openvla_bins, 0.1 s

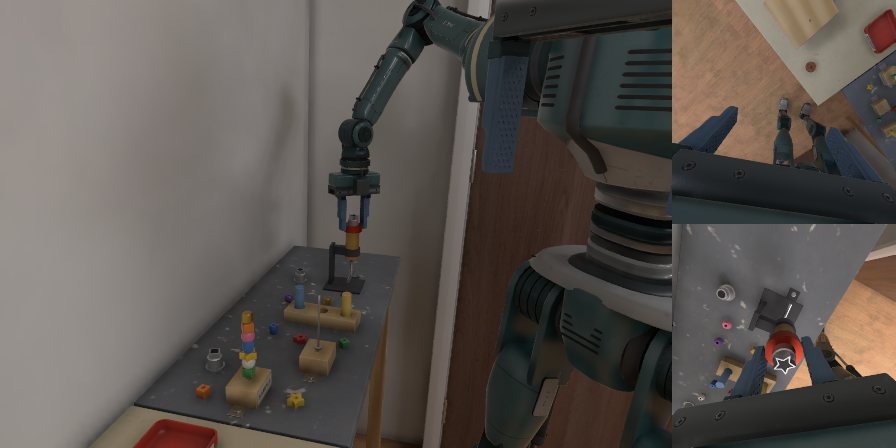R 40 0 1035, -2 96 27, 91 -9 40, 43. L 136 -31 250, -3 96 28, -40 -27 88, 110. Base. Camera 445, 3 -96 -28

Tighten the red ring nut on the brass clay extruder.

128 128 128 128 172 141 86 128 128 128 128 128 128 255 128 128 128
